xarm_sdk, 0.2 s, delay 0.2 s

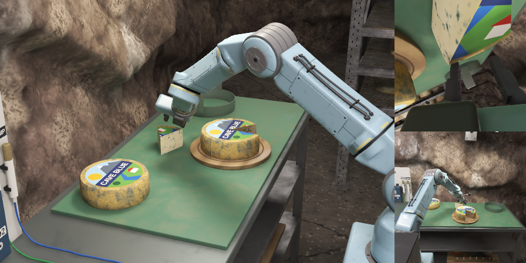R 705 -330 76, 32 -55 -77, 94 14 30, 40. Camera 100 1099 733, 33 -85 -40, -93 -36 -1
arm.set_servo_cartesian([705.3, -330.4, 75.6, 158.8, 34.3, 85.9])
arm.set_gripper_position(472)

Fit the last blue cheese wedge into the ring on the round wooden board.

arm.set_servo_cartesian([705.7, -320.8, 97.1, 159.8, 25.4, 79.3])
arm.set_gripper_position(839)
